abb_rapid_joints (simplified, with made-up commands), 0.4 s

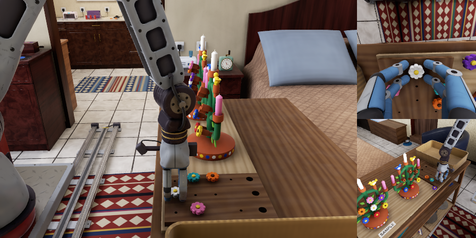R joints -21 28 133 1 19 -70, 659 141 45, -1 1 -100, 0 100 1, 30, tips 18 -23 147, 18 23 147, -18 23 147, -18 -23 147. Torso joints 386. Base. Camera 652 -433 512, 3 90 -42, 100 -4 -1
MoveAbsJ [-20.7,28.4,132.9,1.3,19.0,-70.3], v10, fine, tool0;
g_MoveTo 30.3;
Set_thumb [18.3,-23.3,146.5];
Set_index [18.4,23.0,146.5];
Set_middle [-18.4,23.2,146.7];
Set_ring [-18.4,-23.4,146.7];
Set_torso [386.0];
Set_base [0.0,0.0,0.0];

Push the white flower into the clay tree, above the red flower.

MoveAbsJ [-20.7,28.6,132.9,1.3,18.7,-70.4], v10, fine, tool0;
g_MoveTo 23.7;
Set_thumb [18.3,-18.3,146.5];
Set_index [18.4,18.0,146.5];
Set_middle [-18.4,17.7,146.7];
Set_ring [-18.4,-17.9,146.8];
Set_base [0.1,0.1,0.0];
